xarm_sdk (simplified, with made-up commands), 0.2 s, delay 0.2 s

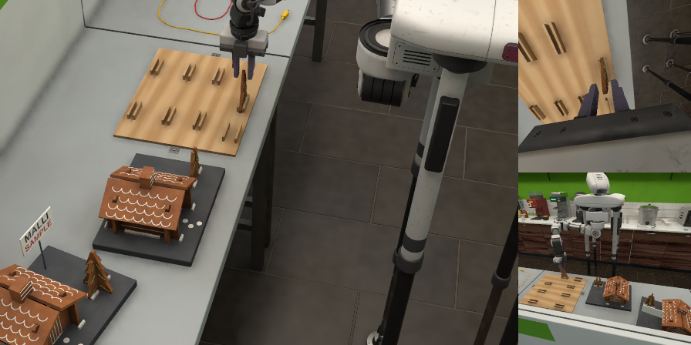R 595 -196 104, 0 0 -100, -100 -2 0, 24. Base. Camera 194 1468 1383, 15 -71 -69, -97 -23 3
arm.set_servo_cartesian([594.8, -196.5, 103.9, 179.8, -0.1, -88.8])
arm.set_gripper_position(186)
base.move(0.0, 0.0, 0.0)

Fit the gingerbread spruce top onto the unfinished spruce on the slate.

arm.set_servo_cartesian([594.7, -196.3, 104.2, 179.8, -0.2, -88.7])
arm.set_gripper_position(47)
base.move(-0.1, -0.3, 0.0)
